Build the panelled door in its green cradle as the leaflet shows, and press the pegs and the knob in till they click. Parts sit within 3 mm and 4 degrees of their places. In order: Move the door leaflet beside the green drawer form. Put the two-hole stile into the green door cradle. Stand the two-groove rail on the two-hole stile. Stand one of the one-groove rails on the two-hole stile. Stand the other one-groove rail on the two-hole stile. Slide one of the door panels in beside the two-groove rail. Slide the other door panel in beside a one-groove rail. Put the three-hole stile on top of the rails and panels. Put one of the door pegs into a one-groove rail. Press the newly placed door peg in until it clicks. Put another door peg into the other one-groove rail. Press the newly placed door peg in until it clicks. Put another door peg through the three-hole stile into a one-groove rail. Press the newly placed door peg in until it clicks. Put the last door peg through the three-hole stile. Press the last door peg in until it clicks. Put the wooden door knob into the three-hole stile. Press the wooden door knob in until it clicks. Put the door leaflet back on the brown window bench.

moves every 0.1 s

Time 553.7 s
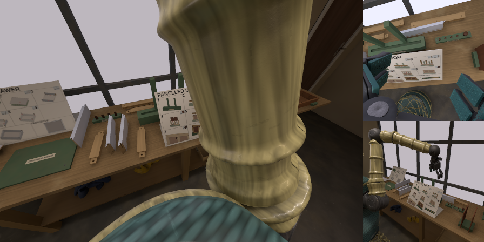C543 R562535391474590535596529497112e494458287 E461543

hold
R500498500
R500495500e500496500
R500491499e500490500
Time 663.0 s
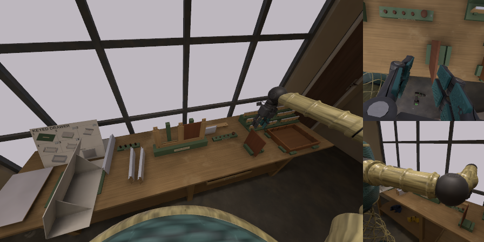C541 R639642403497600500600503509048e676578289 E495541

R534515498500480500500e503505491
R520510500500486500503
R507505500
hold
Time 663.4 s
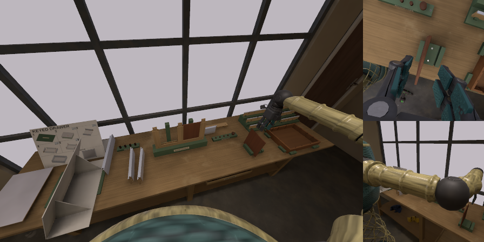C541 R645647402496600499597504525051e675580286 E495541

hold
hold
hold
hold
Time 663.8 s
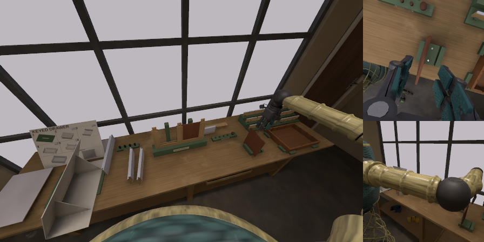C541 R643647402497600500597503525051e674580286 E495541

hold
hold
R496508507500500500489
R495518515500500500474
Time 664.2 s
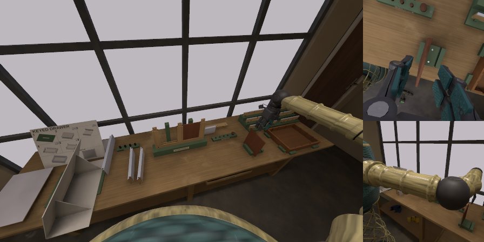C541 R643649405497600500597503525044e675580288 E495541

R493528522
R493533523
R495531515500499500500
R499526504
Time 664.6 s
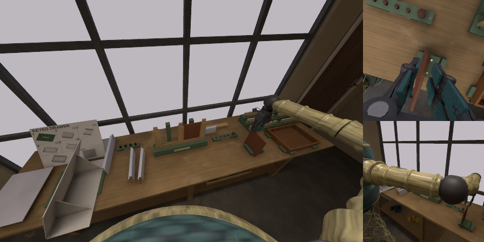C541 R643661412497600499597503526025e673583297 E495541

R502517499
R502510499
hold
R497500500
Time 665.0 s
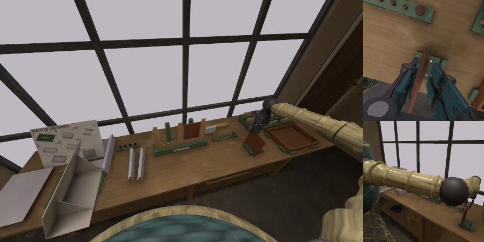C541 R642666412496600499597504526025e671584297 E495541

hold
R497498499500500500476
hold
hold
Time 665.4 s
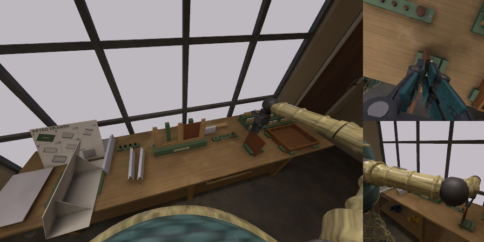C541 R642666412496600499597504526007e671584298 E495541

hold
hold
hold
hold
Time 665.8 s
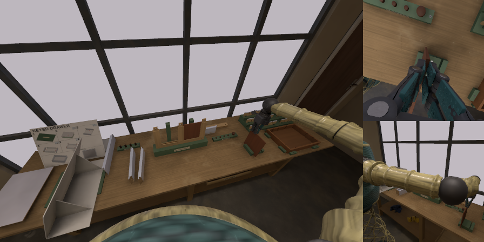C541 R643665412497600499597503526007e672584298 E495541

hold
hold
hold
R500500499
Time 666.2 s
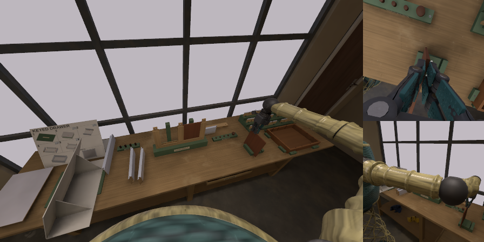C541 R643665412496600499597504525007e672584298 E495541

hold
hold
hold
R499491500
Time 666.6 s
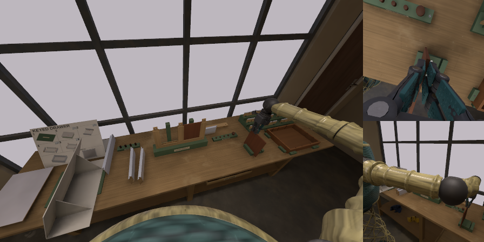C541 R643665412496600499597504525007e672584298 E495541

R499482500
R499472500
R495466500e501495498
R480463500
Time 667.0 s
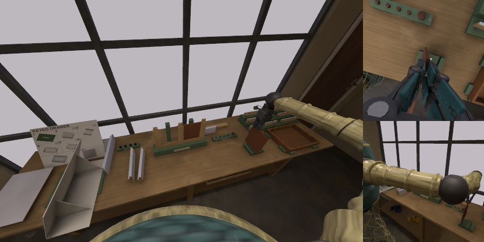C541 R641653412496600499597504525007e672582297 E495541

R464465500
R454467499
R451470497
R449472495
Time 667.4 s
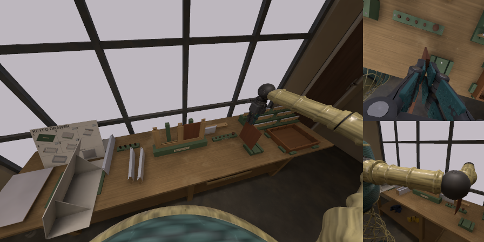C541 R622640411497600499597503526007e670578300 E495541

R448474495e492495514
R449475494e491496515
R450477494500499500500e491496515
R451478493500495500500e489494517
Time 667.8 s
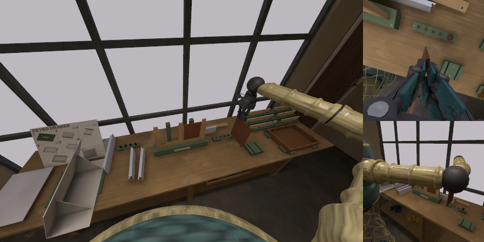C541 R601630409497600500596503527007e667576306 E495541

R451479493500491500500e486493521
R450479493499488500500
R447478493500487500500
R447480493500486500500
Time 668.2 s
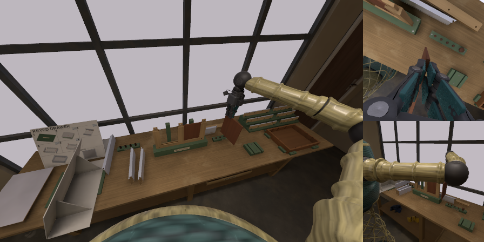C541 R579621406498600499590502544007e661573315 E495541

R448480492500485500500e480492524
R449481492500485500500e478493525
R448482493500485500500e476493526
R447481494500484500500e473490527
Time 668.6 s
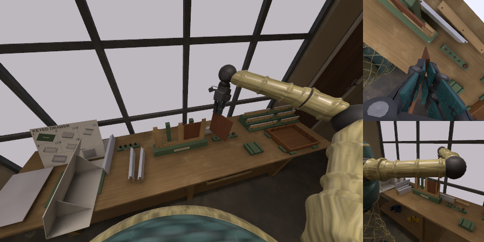C541 R556612403498600499577502563007e651569326 E495541

R447482493500483500500e471490527
R447482492500483500500e471492526
R447483493500482500500e469492526
R448484494500482500500e466491526
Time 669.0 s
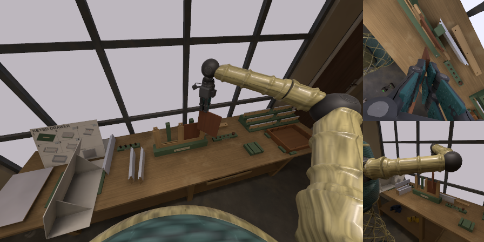C541 R534605400499600499558501582007e638564338 E495541

R447484494500482500500e464490525
R446484494500481500500e461490525
R446486495500480500500e460492524
R446487496500480500500e458493523
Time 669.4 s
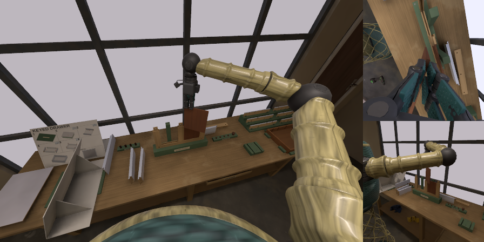C541 R510599397500600499531501595007e621561349 E495541

R446488497500480500500
R446489498500480500500
R445490499501479500500
R445492501501478500500e451497517
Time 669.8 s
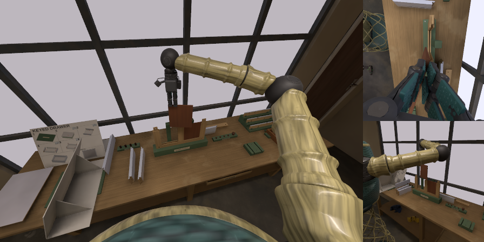C541 R486594397501600499500501600007e601556357 E495541

R447494503500479500500
R455498506500482500500
R466500507501486501500
R482500504501492501500
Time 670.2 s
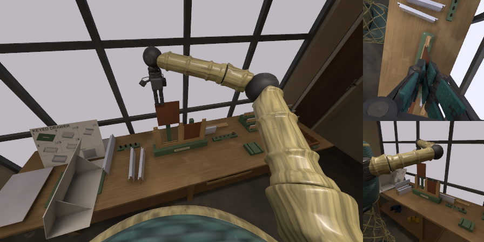C541 R469594399501600499476501597007e582556362 E495541

hold
hold
hold
R500502500
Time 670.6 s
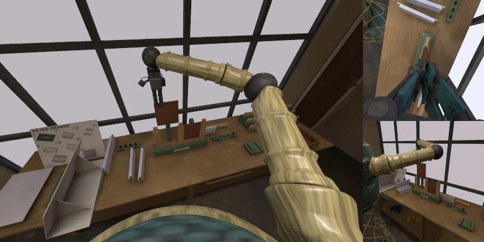C541 R468594399500600500475500597007e581556363 E495541

R499505499501501499500
R500509499
R501512499501500500500
R501514500
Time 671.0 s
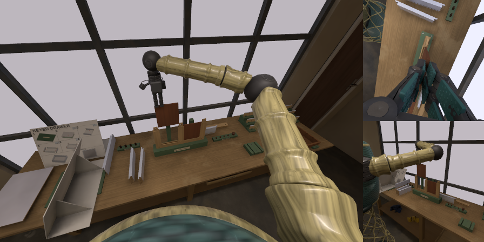C541 R469598399501600501475499597007e582557363 E495541

R500513500
R499512500e501509501
R499510499e501509501
R500509499
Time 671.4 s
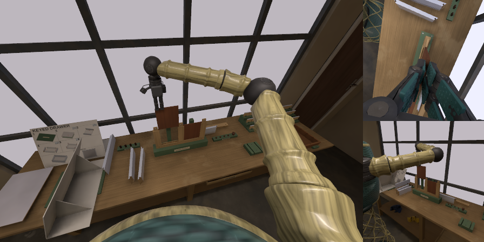C541 R469603399501600501475499597007e582561363 E495541

R500509499
R500508499
R500506500
hold
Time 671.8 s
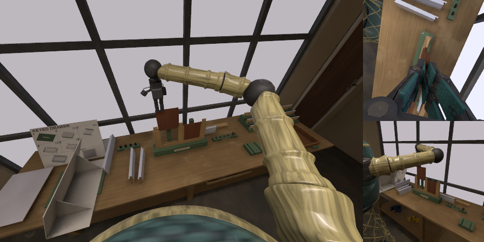C541 R469607399501600501475499597007e583562363 E495541

hold
hold
R499510499
R499521499
R499532500
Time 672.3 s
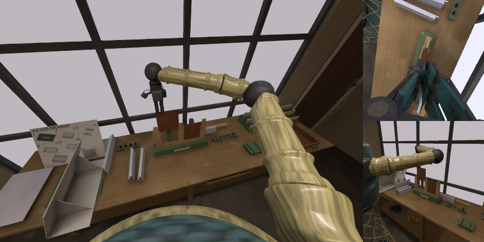C541 R469611399501600501475499597007e583565364 E495541

R500537500
R499540499e502523501
R499539499500500500500e501523501
R499540499
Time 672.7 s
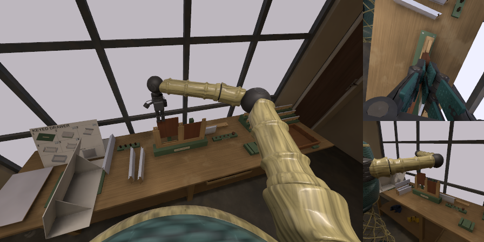C541 R468628399501600501475499597007e583573364 E495541

R499537500
R500530499
R500519500
R500513499
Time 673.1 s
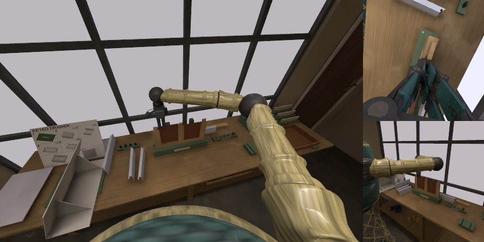C541 R468641399501600501475499597007e583579364 E495541

R500511499e499511500
R500509500e499510500
R500507500499500500500e499506500
R500504500e500501500
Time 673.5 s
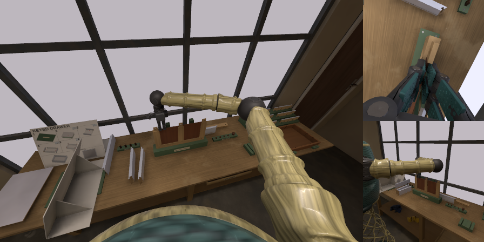C541 R468646399501600500475500597007e583583364 E495541

hold
hold
hold
R499501499500500500510
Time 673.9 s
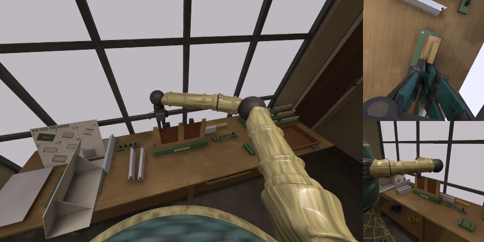C541 R468646399500600500475500597007e583583364 E495541

R499501499500500500509
hold
hold
R500499500
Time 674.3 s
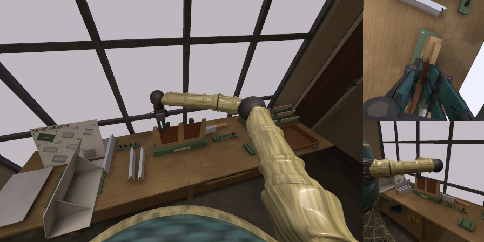C541 R468645399500600500475500597016e583583364 E495541

R500486500
R501471503
R510464515
R520466529500501500512
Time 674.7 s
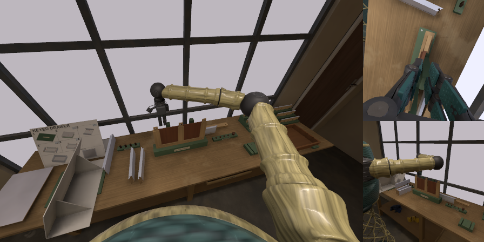C541 R471634404500600500475500597016e584577364 E495541

R531474539e516491496
R539482542500501500519
R544493540
R546501538501501500506
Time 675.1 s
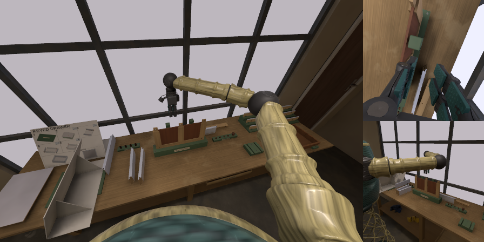C541 R488629421500600500477500597038e592575362 E495541

R545512536
R545521534500501499505e520513493
R544529531
R542534529501500500503
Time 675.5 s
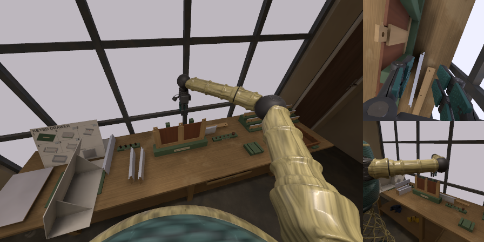C541 R508638436500600500478500598049e600578359 E495541

R540537526
R538540524
R535543522
R535546522e505524497
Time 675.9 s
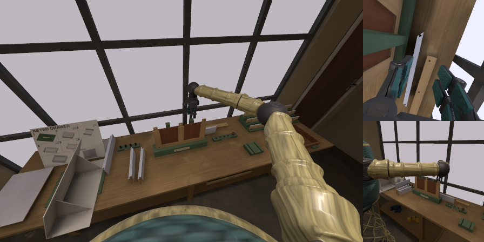C541 R525656446500600500478500597050e605586358 E495541

R534547520
R533548519
R531549518
R529550517
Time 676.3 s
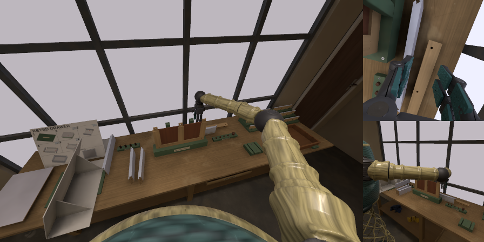C541 R539677455500600500478500597050e605596356 E495541

R528550517
R528550516
R523543512
R517533509
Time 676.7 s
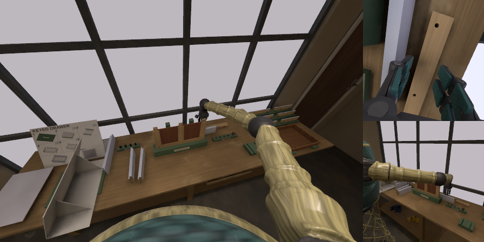C541 R551696461500600500478500597050e600606356 E495541

R508518505
hold
hold
hold
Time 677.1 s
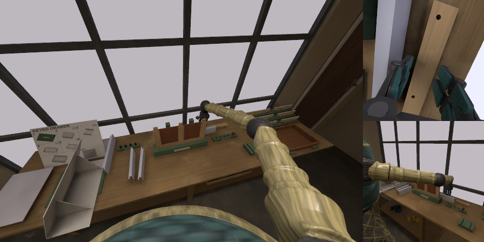C541 R552699462500600501478499597050e599608356 E495541

hold
R500500500
R500504501
R500511503499500499500
R500515503
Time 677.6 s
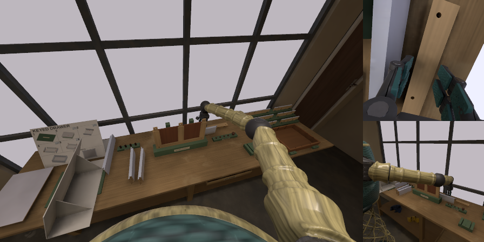C541 R552702463501600500478500597050e596609357 E495541

R499512501e493510500
R500506500
hold
R500500500
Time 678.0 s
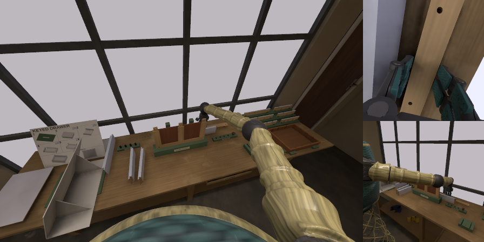C541 R552705463501600500478500597050e594612357 E495541

R499500500500500500460
R499500499500500500460
R500500499500500500460
R500500500500500500490
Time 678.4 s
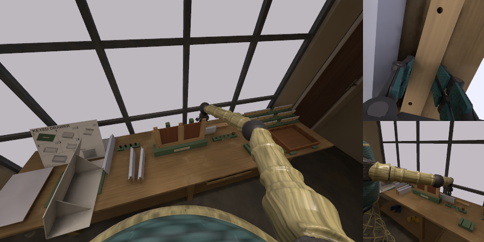C541 R552705463501600500478500597045e595612357 E495541

R500500500500500500490
R499500500500500500490
hold
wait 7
R499492500
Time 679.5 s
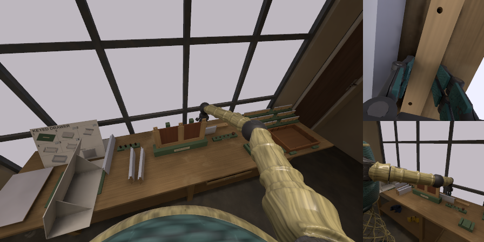C541 R552705463501600500478500597045e594612357 E495541

R499482500
R499470500501500500500
R499460498503500500500
R497453497505500501500
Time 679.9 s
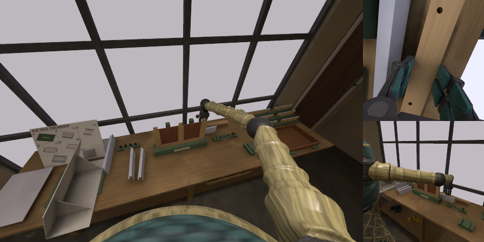C541 R552694463500600502478498597045e600606356 E495541

R495450495506500502500
R492450494508499502500
R490450492510499502500e533480487
R488451489512500503500
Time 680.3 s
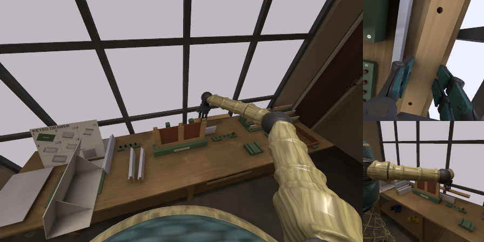C541 R549673460497599514477486596045e614595352 E495541

R486452487514500503500
R483454485515500503500
R479457482516499504500
R476459480517499505500e526490484
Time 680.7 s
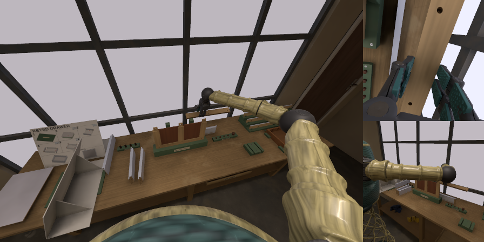C541 R542653454492593536479463590045e628587345 E495541

R475462478518500505500e524494484
R474465476519500504500e521497485
R472468474520499504500
R469473473521499505500
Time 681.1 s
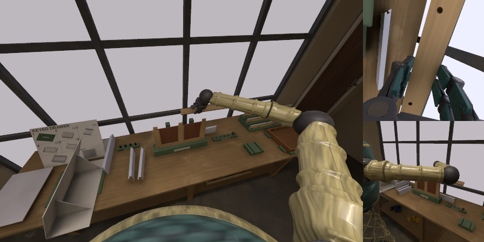C541 R530638444486578561482438576045e636585339 E495541

R469477472521499505500
R469480472520499505500e504516495
R469483472520500505500e501523497
R468487471521500505500
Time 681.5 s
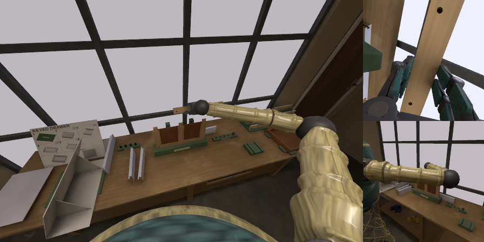C541 R517629431480555581487416553045e639591337 E495541

R467489470521499505500
R466492469521499505500
R465495467521500504500e483535506
R465499467521500504500
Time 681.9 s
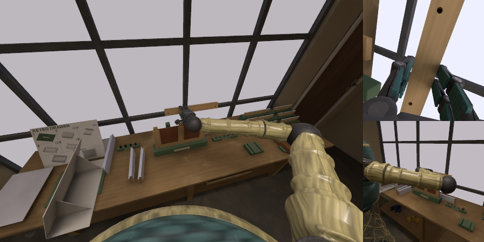C541 R503625417477526594494403525045e634603339 E495541

R465503467520500505500
R466509466516500504500
R467514466511500502500e471534507
R474517473506500500500
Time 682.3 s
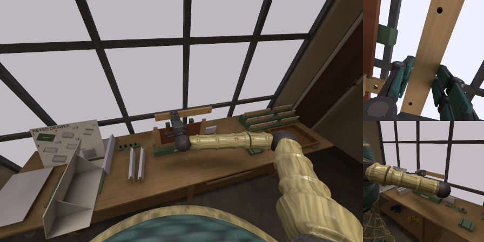C541 R488628402476502597500400502045e622618342 E495541

R482518481
R492512491
hold
hold
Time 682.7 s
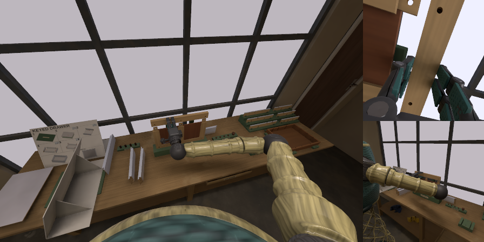C541 R484633397476500597500400500045e617623343 E495541

R499499500
hold
hold
R500501500
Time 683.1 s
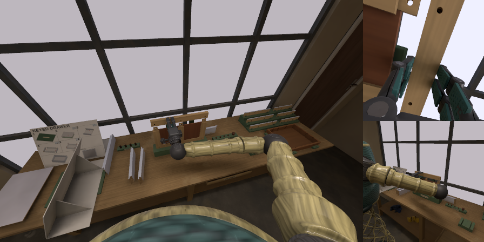C541 R484633397476500597500400500045e617623343 E495541

R500503499
R500506499501499499500
R499507499
R500507499
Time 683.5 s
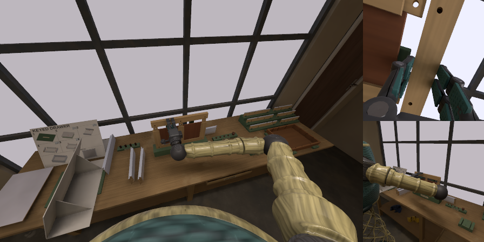C541 R484636397475500597499400500045e618624342 E495541

R500508499
R499508500
R499507500
R499508500
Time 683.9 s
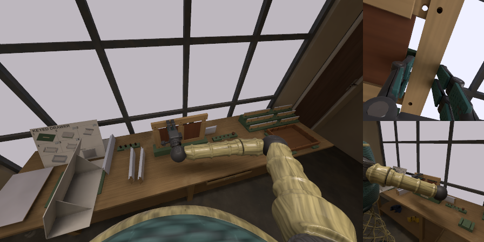C541 R484639397475500597498400499045e617625342 E495541

R500509499499500501500
R500511499
R499510500e499507497
R499508500
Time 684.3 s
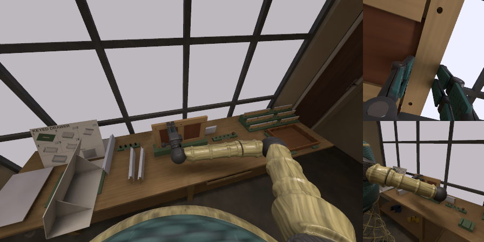C541 R484644397475501597499400500045e617628341 E495541

R500505499
hold
hold
R499501500500500499500
hold
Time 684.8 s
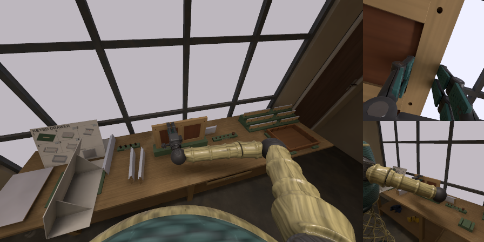C541 R484645397475500597500400500045e617629341 E495541

R499502500500500499510
hold
hold
hold
